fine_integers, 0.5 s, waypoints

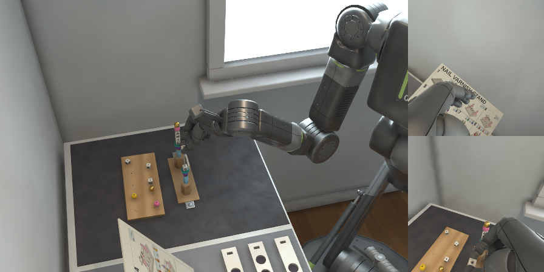R 386 -430 185, 44 -24 -86, -47 -88 0, 2, tips 15 34 125, 16 57 126, 6 44 68, -10 41 60, -22 40 54. L 511 106 387, -5 -98 -17, -100 5 1, 96, tips 15 12 123, 21 -106 124, 4 -106 125, -13 -107 122, -28 -104 102. Base. Camera 944 234 1088, -48 -51 -71, -73 69 0
38562,-43014,18534,28254,-7135,7665,165,1512,3400,12451,1586,5723,12552,643,4407,6820,-987,4130,5984,-2175,4002,5449,51055,10642,38656,13001,-13563,10782,9600,1501,1197,12309,2112,-10565,12424,397,-10619,12530,-1257,-10691,12154,-2815,-10437,10222,0,0,0

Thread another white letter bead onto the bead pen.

38600,-43053,16448,28371,-6932,7649,0,1536,3887,12303,1629,5240,12397,640,4404,6827,-997,4151,6002,-2146,4002,5443,51079,10647,38645,13033,-13620,10756,9600,1501,1194,12310,2112,-10562,12425,397,-10616,12531,-1257,-10691,12154,-2815,-10435,10223,2,15,0
